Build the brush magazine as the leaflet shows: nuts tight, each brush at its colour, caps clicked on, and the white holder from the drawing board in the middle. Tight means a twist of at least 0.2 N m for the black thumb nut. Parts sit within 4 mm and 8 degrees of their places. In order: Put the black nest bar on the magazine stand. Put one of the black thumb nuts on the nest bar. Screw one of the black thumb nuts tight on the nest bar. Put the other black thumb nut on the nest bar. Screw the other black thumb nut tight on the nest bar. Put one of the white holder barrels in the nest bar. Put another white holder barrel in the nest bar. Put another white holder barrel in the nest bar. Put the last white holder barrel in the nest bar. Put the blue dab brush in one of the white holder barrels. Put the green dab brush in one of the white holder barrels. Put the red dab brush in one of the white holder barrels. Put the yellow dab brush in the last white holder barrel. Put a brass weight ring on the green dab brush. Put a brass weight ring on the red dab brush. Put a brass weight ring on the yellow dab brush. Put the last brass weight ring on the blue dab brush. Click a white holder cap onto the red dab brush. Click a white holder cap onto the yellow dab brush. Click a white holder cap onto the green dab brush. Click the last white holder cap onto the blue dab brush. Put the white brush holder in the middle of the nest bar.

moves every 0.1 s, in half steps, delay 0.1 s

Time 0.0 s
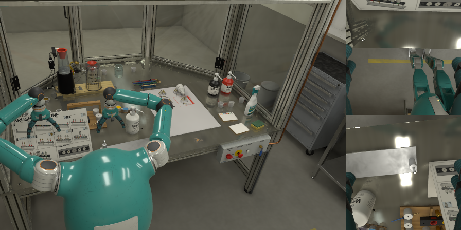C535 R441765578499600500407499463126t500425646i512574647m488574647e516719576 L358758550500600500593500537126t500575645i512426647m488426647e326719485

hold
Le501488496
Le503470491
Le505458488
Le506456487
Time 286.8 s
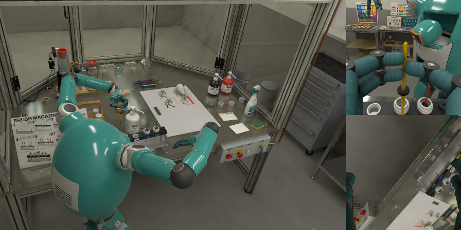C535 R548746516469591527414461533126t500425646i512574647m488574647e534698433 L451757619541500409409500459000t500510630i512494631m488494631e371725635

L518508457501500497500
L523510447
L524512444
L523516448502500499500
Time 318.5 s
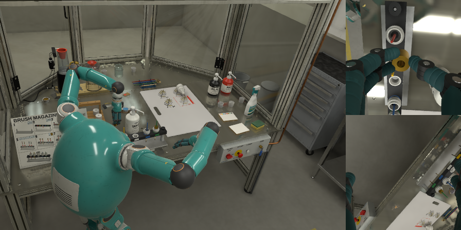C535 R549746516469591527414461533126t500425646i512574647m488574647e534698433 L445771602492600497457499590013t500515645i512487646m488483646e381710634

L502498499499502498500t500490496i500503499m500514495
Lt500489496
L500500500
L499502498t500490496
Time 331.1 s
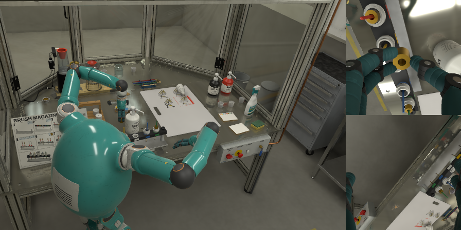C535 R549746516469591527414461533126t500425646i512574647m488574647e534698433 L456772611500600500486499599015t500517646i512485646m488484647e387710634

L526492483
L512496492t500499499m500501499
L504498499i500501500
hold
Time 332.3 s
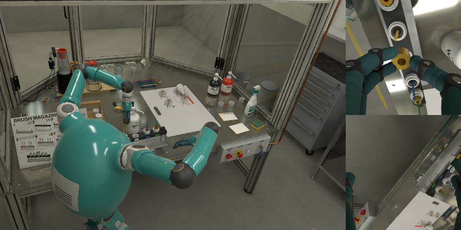C535 R548746516469591527414461533126t500425646i512574647m488574647e534698433 L461770608500600500486500599015t500516646i512485646m488484647e391709634

Lt500499500m500501500
L495502497
L489506491501500502500t500498499
L485512486i500501500
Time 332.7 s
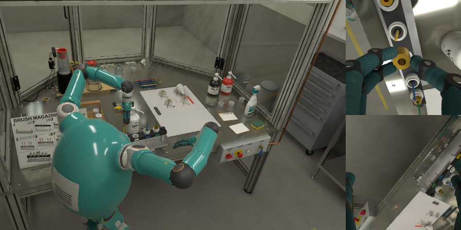C535 R548746516469591527414461533126t500425646i512574647m488574647e534698433 L460771607500600500486500599016t500517646i512485646m488484647e391709634

L484518484499500503500t500498499
L488522487499500503500
L494522495m500502499
L499518498
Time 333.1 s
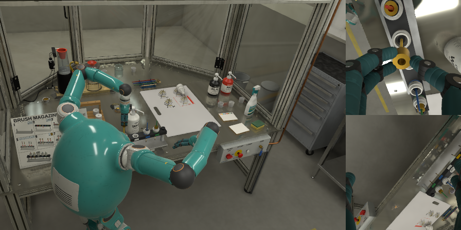C535 R548746516469591527414461533126t500425646i512574647m488574647e534698433 L458775604498600500486500599016t500517645i512484646m488484647e391711635

L500514500
L500508500t500498499i500502499
Lm500502499
L500500500t500497499i500503499
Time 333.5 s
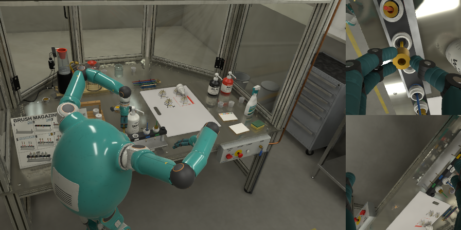C535 R548746516469591527414461533126t500425646i512574647m488574647e534698433 L457778604498600500486500599016t500517645i512484646m488484647e391712635

Lt500496499m500503499
Lt500494498i500504499m500504499
L500508500m500505499
L500524500
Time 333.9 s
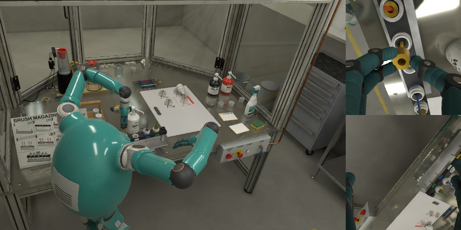C535 R548746516469591527414461533126t500425646i512574647m488574647e534698433 L458778604498600500486500599014t500516645i512485646m488484646e391713635

L500540500t500496499m500504499
L502552499t500497499i500503499m500503499
L502552499t500498499i500502499m500502499
L500542500
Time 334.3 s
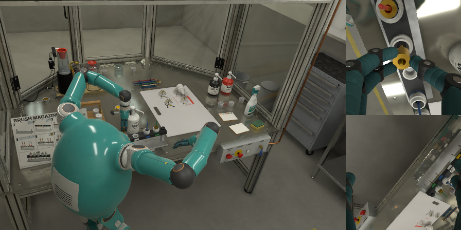C535 R548746516469591527414461533126t500425646i512574647m488574647e534698433 L458787604498600500486500599015t500516645i512485646m488484647e392719636

L499530498t500498500i500501500m500501500
L499518498
L500510500t500496499i500503499m500503499
Li500503499m500503499
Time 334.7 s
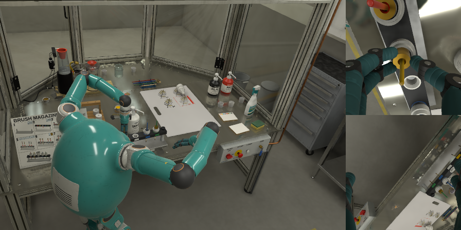C535 R548746516469591527414461533126t500425646i512574647m488574647e534698433 L458793604498600500486500599016t500517646i512484646m488484647e393721637

Lt500498499i500502499m500502499
L500500500
Li500501500
Lt500499500m500501500
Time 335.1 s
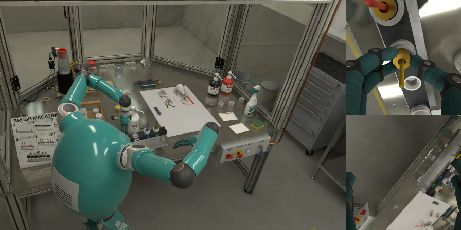C535 R548746516469591527414461533126t500425646i512574647m488574647e534698433 L458794604498600500486500599015t500517646i512485646m488484647e393722637

L500498500i500500501m500500501
Lt500501500i500499500m500498500
Lt500503500i500497500m500497500
Lt500504499i500496499m500496499
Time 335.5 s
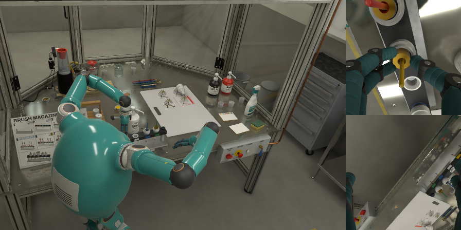C535 R548746516469591527414461533126t500425646i512574647m488574647e534698433 L458793604498600500486500599017t500518646i512484647m488483647e393722637

Lt500507500i500493500m500494500
Li500495500
hold
hold
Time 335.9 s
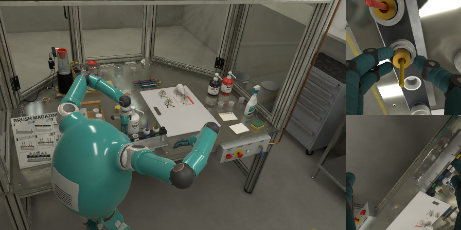C535 R548746516469591527414461533126t500425646i512574647m488574647e534698433 L458793604498600500486500599029t500524646i512478647m488477647e393721637

L500484500i500499500e499482498
L500464500
L500444500
L499432503
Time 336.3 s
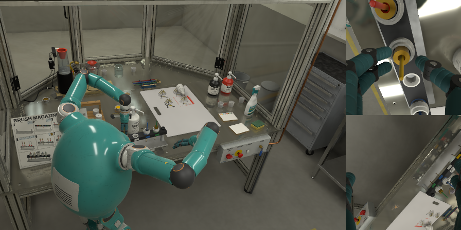C535 R548746516469591527414461533126t500425646i512574647m488574647e534698433 L458790604498600500486500599031t500525646i512477647m488477647e393718636

L493428517
L486430534497500499500t500502500i500497500m500497500
L476434556497500497500
L468438571496502495500i500498500
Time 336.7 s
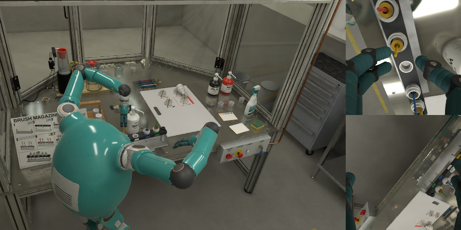C535 R549746516469591527414461533126t500425646i512574647m488574647e534698433 L456772609499600499486501599033t500526646i512475647m488476647e384710634

L462446577497504497500
L457458575499506498500
L447480565503510501500
L436502556508516506500
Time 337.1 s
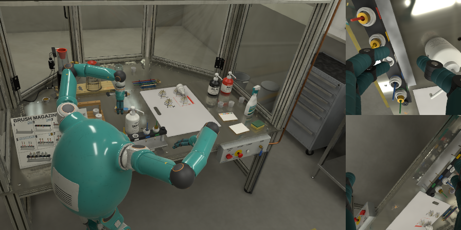C535 R548746516469591527414461533126t500425646i512574647m488574647e534698433 L448763624502600497489503599035t500527646i512474647m488474647e373708632

L425524547511522509500
L416540539514528510500e436506476
L413546536514530512500e439506473
L413546536513530515500e438506471
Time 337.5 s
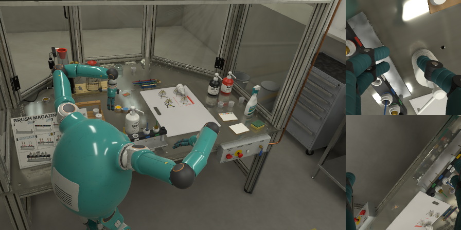C535 R548746516469591527414461533126t500425646i512574647m488574647e534698433 L429768636495600506508494599036t500527646i512474647m488474647e356710627

L413548536511528515500
L413548536511528515500
L413548536512530517500
L413548536512530517500
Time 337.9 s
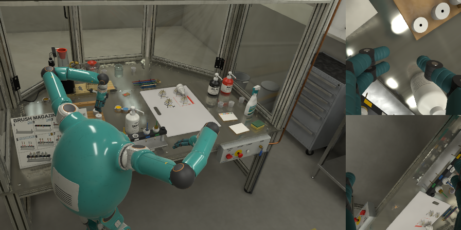C535 R549746516469591527414461533126t500425646i512574647m488574647e534698433 L412777643488598515528489595036t500527646i512474647m488474647e346712621

L413548536510528518500
L415546536510528518500
L415548536510528520500
L413548536509526520500
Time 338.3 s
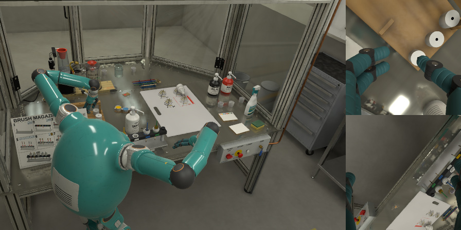C535 R548746516469591527414461533126t500425646i512574647m488574647e534698433 L390789652478594528553487584036t500527646i512474647m488474647e335713612

L413548538507526521500
L413548538507526521500
L413548536507526521500
L415546536507526523500
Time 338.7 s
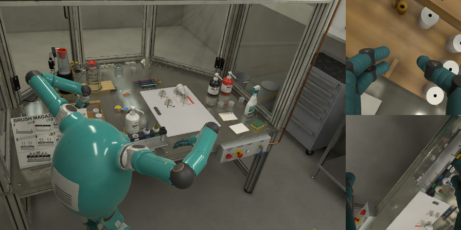C535 R548746516469591527414461533126t500425646i512574647m488574647e534698433 L371799661470588537570493571036t500527646i512474647m488474647e330713607

L422542533507522521500
L435536527504518518500
L454524519502514512500
L472516511502508508500
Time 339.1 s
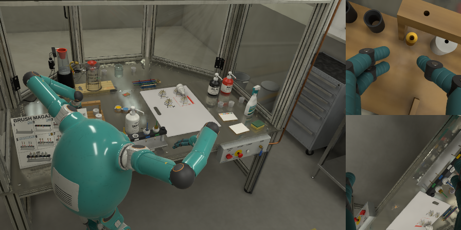C535 R548746516469591527414461533126t500425646i512574647m488574647e534698433 L355808668464582545581502559036t500527646i512474647m488474647e329714606

L487506506
hold
L500500500
hold
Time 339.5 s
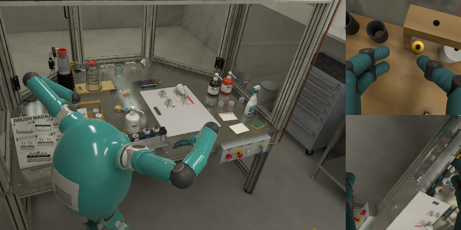C535 R548746516469591527414461533126t500425646i512574647m488574647e534698433 L352809669463580547582504557036t500527646i512474647m488474647e329714606

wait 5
L497506505503500503500
L494512514506500505500
L491518524508500506500
L489522531511500507500
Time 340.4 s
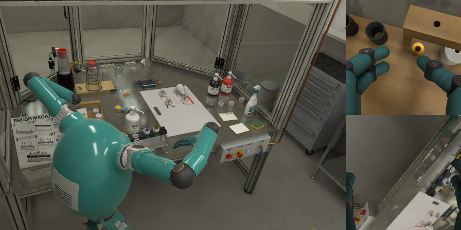C535 R548746516469591527414461533126t500425646i512574647m488574647e534698433 L351811671462578549582504558036t500527646i512474647m488474647e330716608

L488526533511500509500
Re500500500 L487526531511500507500e519520526
L486524528508500504500
L486522521
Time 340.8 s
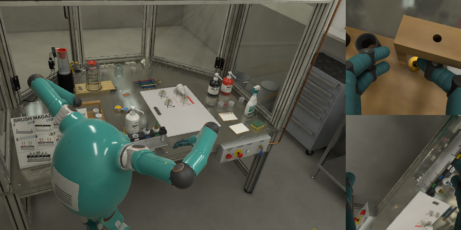C535 R548746516469591527414461533126t500425646i512574647m488574647e534698433 L349816678458572555582504558036t500527646i512474647m488474647e333721613

L485522511
L485516511
L487516511t500501499
L488516508
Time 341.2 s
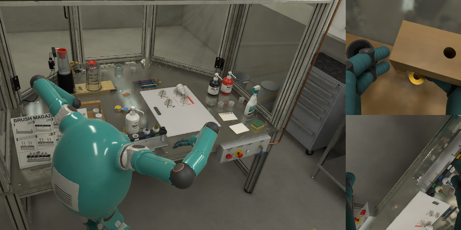C535 R548746516469591527414461533126t500425646i512574647m488574647e534698433 L345820681457571556582504558036t500527646i512474647m488474647e334723615

L494510500
L502506493
L505502488497500499500
L506500486495500497500
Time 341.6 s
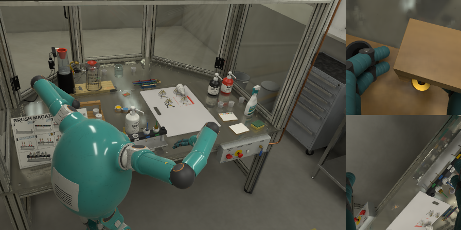C535 R548746516469591527414461533126t500425646i512574647m488574647e534698433 L344823681457572555582504558037t500528645i512474647m488474647e334724615

L507500483495500497500t500499501
L507500483495500497500
L507500483494500495500
L507500483494500495500
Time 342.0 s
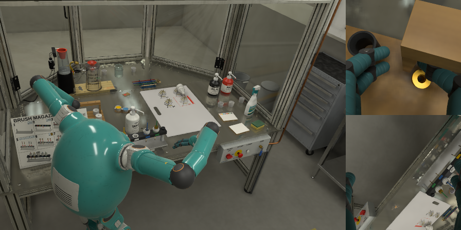C535 R548746516469591527414461533126t500425646i512574647m488574647e534698433 L346823677459575553582504558036t500527646i512474647m488474647e333722614

L505500484492500496500
L505500484492500494500
L507502483492500494500t500500499
L506502486492500494500
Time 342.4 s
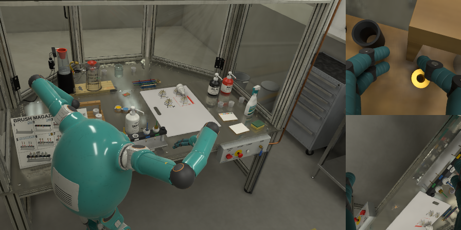C535 R548746516469591527414461533126t500425646i512574647m488574647e534698433 L347823673462579548582504557036t500527646i512474647m488474647e332721612

L505500488494500495500
L503500489495500497500
L502500493
hold
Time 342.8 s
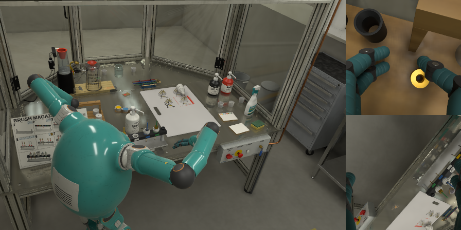C535 R548746516469591527414461533126t500425646i512574647m488574647e534698433 L348823671464582545582505557036t500527645i512474647m488474647e331720611

hold
L504500505494500494500
L509498508486502490500
L512496511480502483500
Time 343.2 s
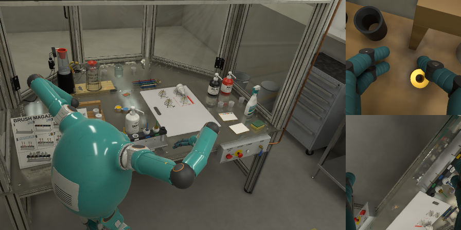C535 R548746516469591527414461533126t500425646i512574647m488574647e534698433 L349823671467584542582504557036t500527645i512474647m488474647e331719611

L516496510475502481500
L519496507474502479500
L519498500474502479500
L515500495474502479500
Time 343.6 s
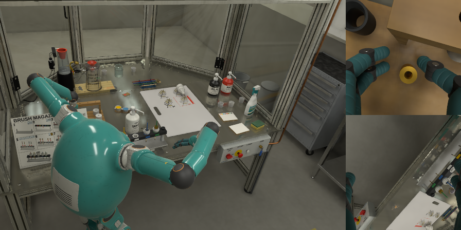C535 R548746516469591527414461533126t500425646i512574647m488574647e534698433 L353823672480594526583503555036t500527645i512474647m488474647e332718611

L512500492474502479500
L510502493477502482500
L508502493483502486500
L503502495491500492500
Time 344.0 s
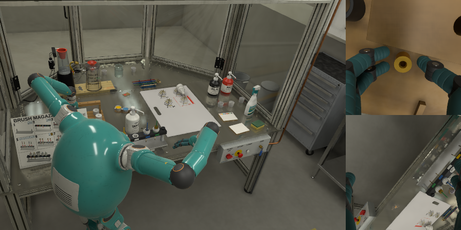C535 R548746516469591527414461533126t500425646i512574647m488574647e534698433 L356823670494599509584500554036t500527645i512474647m488474647e333719612

L499500498497500497500
hold
Lt500497501i500504500m500505500
Lt500490501i500510500m500506500
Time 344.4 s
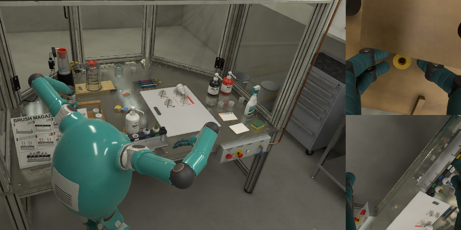C535 R548746516469591527414461533126t500425646i512574647m488574647e534698433 L356823670496600507584499554036t500527645i512474647m488474647e333719612

Lt500490500i500505500m500506499
Lt500494500i500505500m500506500
Lt500498499m500502499
Lt500494497i500506498m500506498
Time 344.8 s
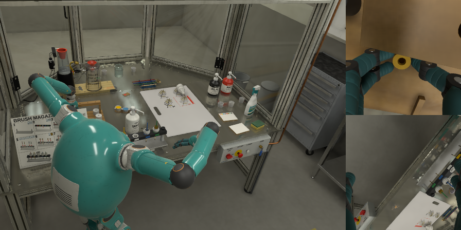C535 R548746516469591527414461533126t500425646i512574647m488574647e534698433 L356823670496600507584500554020t500518646i512481647m488481647e333719612

Lt500487495i500511497m500510497
Lt500483493i500514495m500513496
Lt500482492i500515494m500514495
Lt500484493i500513495m500513495
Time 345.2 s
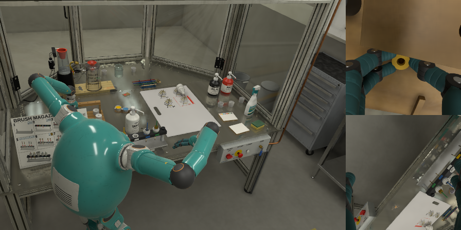C535 R548746516469591527414461533126t500425646i512574647m488574647e534698433 L356823670496600507584500554013t500514644i512484646m488484646e333719612

Lt500487495i500511496m500511496
Lt500489496i500509497m500510497
Lt500490496m500509497
Lt500491496i500508497m500508497
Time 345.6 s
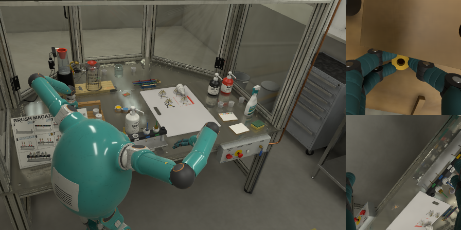C535 R548746516469591527414461533126t500425646i512574647m488574647e534698433 L356823670496600507584500554013t500515644i512485646m488484646e333719612

Lt500492497i500507498m500507498
Li500506498m500506498
L497500499t500493497
hold
Lt500494498i500505498
Lm500505498
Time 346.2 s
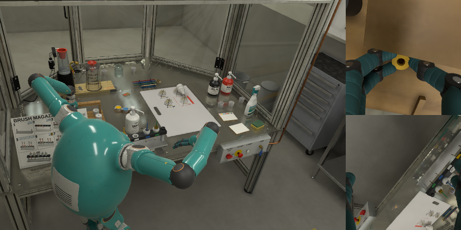C535 R548746516469591527414461533126t500425646i512574647m488574647e534698433 L355823670496600507584500554014t500515645i512484646m488484646e332719612

hold
L500496500
L500490500
L502476499
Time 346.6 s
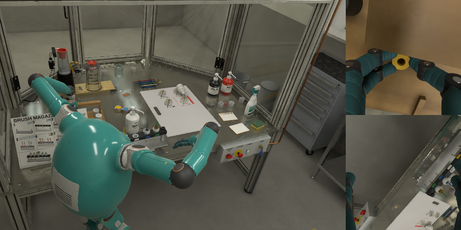C535 R548746516469591527414461533126t500425646i512574647m488574647e534698433 L355822670496600507584500554014t500515645i512485646m488484646e332719612

L506462498
L525454492500504500500
L552456479498508501500
L576462469498512501500
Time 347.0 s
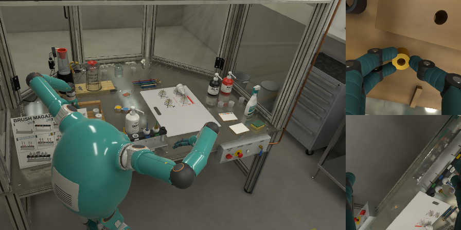C535 R548746516469591527414461533126t500425646i512574647m488574647e534698433 L359814668496600507585500552014t500515645i512485646m488484646e331715609

L590464465498514501500
L595466463498514501500
L593466462498514501500
L593466462500514500500
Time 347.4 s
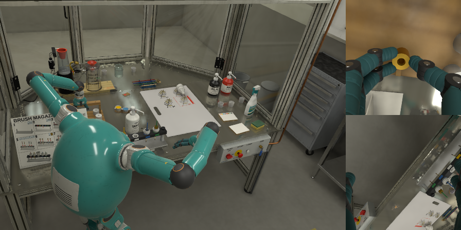C535 R548746516469591527414461533126t500425646i512574647m488574647e534698433 L379807661496600506590501543014t500515645i512485646m488484646e333715611

L595466461497514499500e527498527
L595466463497514499500t500492497m500506498
L593466464498514501500
L593468462498514501500
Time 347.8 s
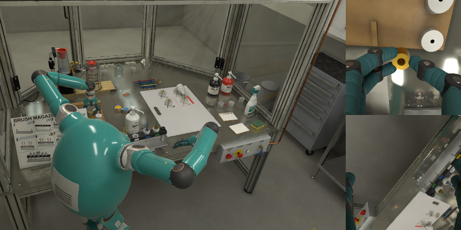C535 R548746516469591527414461533126t500425646i512574647m488574647e534698433 L400799653497600506594501533014t500515645i512485646m488484646e340715618

L595466463497514499500
L595466463499514498500
L593468462500514500500e565498538
L593468462500514500500e573496538
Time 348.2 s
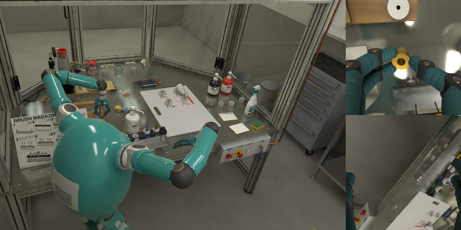C535 R548746516469591527414461533126t500425646i512574647m488574647e534698433 L420792644498600506597500523014t500515645i512484646m488484646e352716626

L595468461500514500500e579496536
L595472461500516500500e582498533
L595470461499516498500e586496525
L595470461499514498500
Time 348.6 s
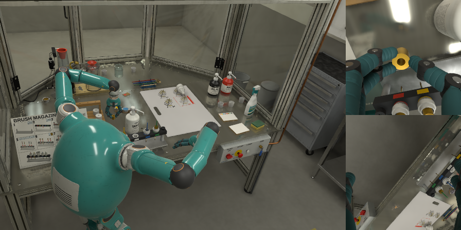C535 R548746516469591527414461533126t500425646i512574647m488574647e534698433 L441785636499600506599501512014t500515645i512484646m488484646e371715633

L595470461502514499500
L595472461502516499500
L595470461499516498500
L595470461499516498500
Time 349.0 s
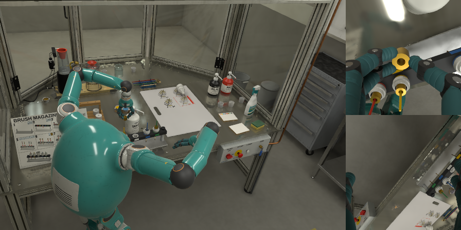C535 R549746516469591527414461533126t500425646i512574647m488574647e534698433 L462779627500600507600500501014t500515645i512484646m488484646e391714636

L595470461502516499500
L589472463502514499500e591482484
L580474466502512499500
L561480474502510499500
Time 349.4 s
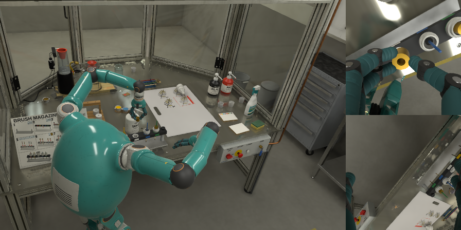C535 R549746516469591527414461533126t500425646i512574647m488574647e534698433 L482773619501600507599500490014t500515645i512484646m488484646e411711632

L539486483
L518494492499502498500
L508496498499502498500
hold
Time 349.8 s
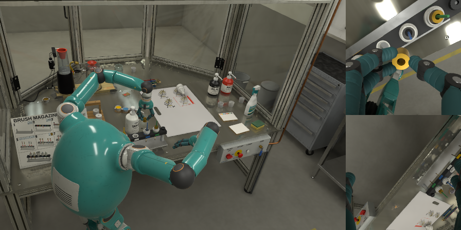C535 R548746516469591527414461533126t500425646i512574647m488574647e533698433 L490770616501600508599500486014t500515645i512484646m488484646e417711630

L500500500
hold
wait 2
L501500504
hold
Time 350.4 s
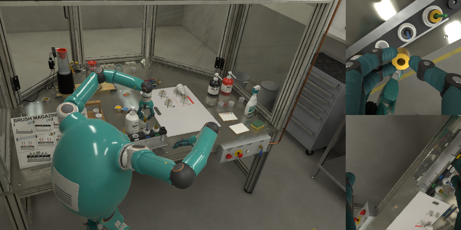C535 R548746516469591527414461533126t500425646i512574647m488574647e533698433 L490770616502600508599500485014t500515645i512484646m488484646e417711630

hold
hold
L507506508498500501500
L514512517496500501500
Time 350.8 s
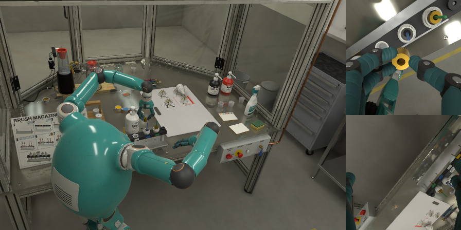C535 R548746516469591527414461533126t500425646i512574647m488574647e534698433 L490770616502600508599500485014t500515645i512484646m488484646e417711630

L517518520495500504500
L517522520t500493497i500504499
L511524513498500501500
L504522505
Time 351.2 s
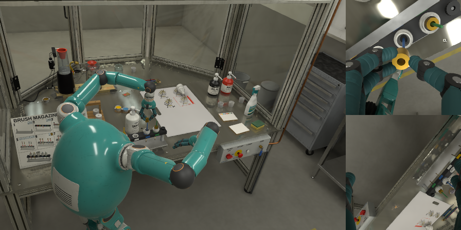C535 R549746516469591527414461533126t500425646i512574647m488574647e534698433 L494775621500600505599501485014t500515645i512484646m488484646e420715630

L501516502
L500512500
hold
L499502498
